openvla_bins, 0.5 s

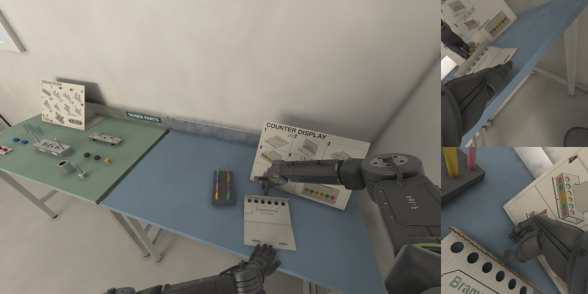R 206 197 782, -2 88 47, 10 -47 88, 23, tips 13 22 105, 20 57 105, 6 57 105, -8 33 55, -18 33 50. L 142 428 575, 9 80 59, -57 53 -63, 25, tips 46 -87 62, 23 -121 81, 3 -130 84, -15 -122 81, -33 -103 71. Base. Camera 690, 0 -76 -65

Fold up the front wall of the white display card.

128 134 131 130 129 129 72 128 128 128 128 128 128 128 128 128 128 128 128 128 128 128 128 128 128 128 128 128 32 128 128 128 128 128 128 128 129 128 129 129 129 128 128 128 128 128 128
